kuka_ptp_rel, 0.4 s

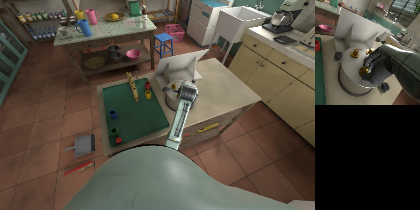R joints 30 17 119 4 -90 11, 604 -252 929, 23 6 -97, 80 -58 15, 22, tips 19 35 149, 31 77 150, 8 76 150, -13 50 75. Torso joints 573. Base. Head -9 54. Camera 102 -12 1544, 58 -10 -81, -16 -99 0

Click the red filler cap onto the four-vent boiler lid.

PTP_REL {A1 0.02, A2 -0.30, A3 -0.14, A4 0.01, A5 0.45, A6 -0.04}
GRIP(21.8)
SET_ring({ring_x 0.0, ring_y -1.3, ring_z 1.3})
SET_torso({t1 8.8})
